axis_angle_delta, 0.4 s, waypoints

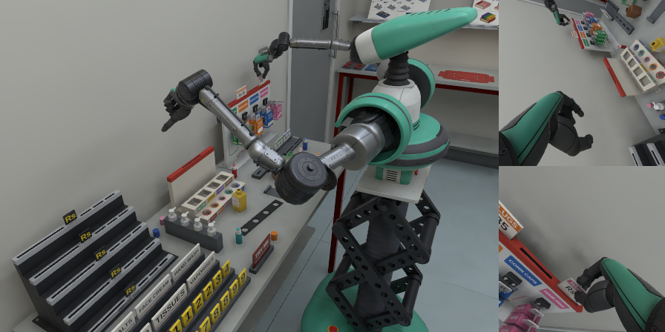R 687 -349 1149, 14 -31 -94, 99 8 12, 0, tips 15 38 124, 24 53 126, 7 53 125, -10 43 56, -22 42 51. L 536 452 1250, 64 27 -72, -38 92 1, 24, tips 15 -20 124, 15 -74 126, 6 -43 74, -10 -40 66, -21 -39 59. Base. Camera -173 1158 1675, 46 -73 -51, -86 -52 -3

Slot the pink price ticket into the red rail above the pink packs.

right position: 0.1 0.0 -0.6; rotation: 0.92 0.39 0.01 4.8; thumb: 0.3 1.2 -0.5; index: -0.2 -0.6 -0.2; middle: -0.1 -0.6 -0.3; ring: 0.0 0.0 0.0; little: 0.1 0.0 0.0
left position: 0.0 0.0 0.0; gripper: 2.4; thumb: 0.0 0.0 0.0; index: 0.0 0.0 -0.1; middle: 0.0 -0.1 0.0; ring: 0.0 0.0 -0.1; little: 0.0 0.0 0.0
base: 0.0 0.0 0.0
